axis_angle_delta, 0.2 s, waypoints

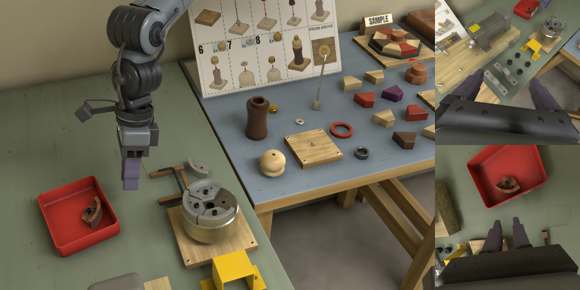R 593 -423 81, 28 10 -95, -42 -88 -22, 24. L 611 88 214, 25 -65 -72, -96 -25 -11, 94. Base. Camera 877 140 705, -50 -55 -66, -74 67 0

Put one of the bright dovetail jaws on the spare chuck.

right position: -7.1 1.1 -0.4; rotation: 0.11 0.31 -0.94 37.7
left position: 0.0 0.0 0.0
base: 0.0 0.0 0.0
